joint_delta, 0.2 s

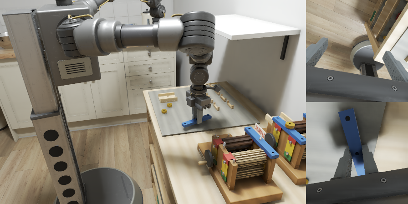R joints 96 37 -123 103 -60 -2 -34, 499 -299 42, 0 0 -100, 14 -99 0, 22. L joints 118 34 -125 97 -69 21 149, 552 310 219, 0 0 -100, 0 -100 0, 110. Torso joints 742. Base. Camera 68 -1049 575, 27 85 -46, 95 -32 -5

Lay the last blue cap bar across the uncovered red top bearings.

R553574514567451517635479 L504499502502497503502500 T497 B500500500
